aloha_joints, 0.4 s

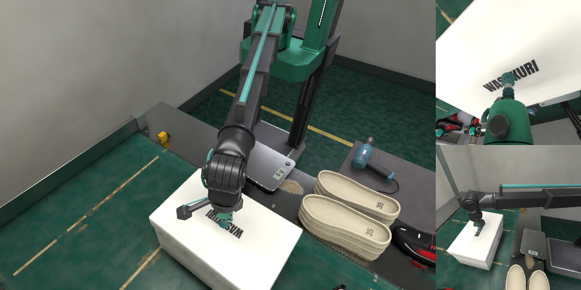R joints -23 92 227 227 0 -92 42, 912 360 947, 0 0 -100, -32 -95 0, 0. Torso joints 600. Camera 1179 543 1547, -56 -42 -71, -60 80 0
[-0.396, 1.614, 0.227, 0.227, -0.001, -1.612, 0.725, 0.00, 0.600]

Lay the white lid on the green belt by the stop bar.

[-0.336, 1.615, 0.220, 0.220, -0.001, -1.613, 0.665, 0.00, 0.600]
